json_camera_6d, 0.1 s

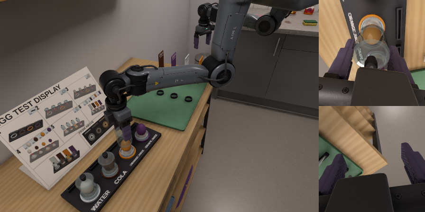R 277 -399 1314, 4 78 63, 81 -39 43, 94. L -135 96 749, 4 78 62, -62 -47 63, 57. Base. Camera 680, -4 -78 -63
{"right": {"position": [0.277, -0.399, 1.314], "rotation": [-0.579, -0.492, 0.650, 0.814, -0.393, 0.428], "gripper": 0.094}, "left": {"position": [-0.135, 0.096, 0.749], "rotation": [-0.780, 0.410, -0.472, -0.625, -0.466, 0.627], "gripper": 0.057}, "base": [0.000, 0.000, 0.000]}

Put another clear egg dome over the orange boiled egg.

{"right": {"position": [0.277, -0.399, 1.314], "rotation": [-0.579, -0.492, 0.650, 0.814, -0.393, 0.428], "gripper": 0.094}, "left": {"position": [-0.133, 0.110, 0.763], "rotation": [-0.781, 0.386, -0.492, -0.625, -0.469, 0.624], "gripper": 0.051}, "base": [0.000, 0.000, 0.000]}
